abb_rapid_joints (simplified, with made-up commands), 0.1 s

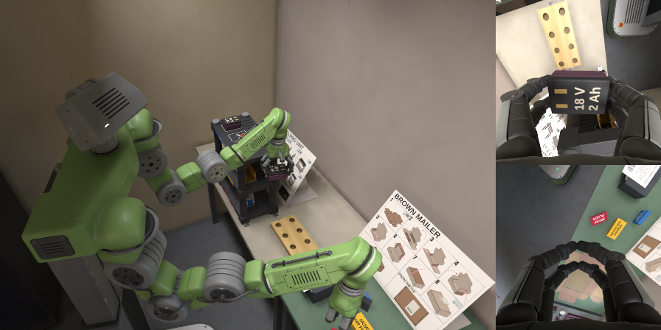R joints 15 19 91 6 67 -155 11, 558 -324 1160, 0 0 -100, 76 65 0, 0, tips 18 -8 146, 18 5 146, -18 6 146, -18 -7 146. L joints 19 16 70 30 110 160 88, 561 360 1101, 0 0 -100, -100 4 0, 75, tips 19 46 147, 18 -46 146, -18 -45 147, -18 46 146. Torso joints 796. Base. Camera 265 -721 2022, 12 77 -62, 98 -18 -3
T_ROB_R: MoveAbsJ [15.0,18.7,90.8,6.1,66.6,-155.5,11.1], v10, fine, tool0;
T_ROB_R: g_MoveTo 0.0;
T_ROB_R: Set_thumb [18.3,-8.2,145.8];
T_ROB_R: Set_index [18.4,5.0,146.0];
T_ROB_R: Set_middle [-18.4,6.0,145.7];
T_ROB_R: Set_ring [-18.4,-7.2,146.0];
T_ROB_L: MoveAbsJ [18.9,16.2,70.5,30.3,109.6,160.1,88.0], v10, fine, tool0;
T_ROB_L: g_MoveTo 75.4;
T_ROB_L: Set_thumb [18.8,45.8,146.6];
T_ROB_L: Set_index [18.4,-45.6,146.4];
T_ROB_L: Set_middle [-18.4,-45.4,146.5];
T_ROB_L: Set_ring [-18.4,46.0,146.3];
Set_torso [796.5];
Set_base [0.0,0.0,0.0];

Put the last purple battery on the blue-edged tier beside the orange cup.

T_ROB_R: MoveAbsJ [15.0,18.7,90.9,6.1,66.6,-155.5,11.1], v10, fine, tool0;
T_ROB_R: Set_thumb [18.3,-6.0,145.0];
T_ROB_R: Set_index [18.4,1.5,144.2];
T_ROB_R: Set_middle [-18.4,2.5,144.2];
T_ROB_R: Set_ring [-18.4,-3.3,144.1];
T_ROB_L: MoveAbsJ [23.3,26.0,70.4,21.1,107.6,162.1,83.7], v400, fine, tool0;
T_ROB_L: g_MoveTo 60.7;
T_ROB_L: Set_thumb [18.8,27.0,144.5];
T_ROB_L: Set_index [18.4,-16.8,142.5];
T_ROB_L: Set_middle [-18.4,-17.3,142.5];
T_ROB_L: Set_ring [-18.4,15.4,141.3];
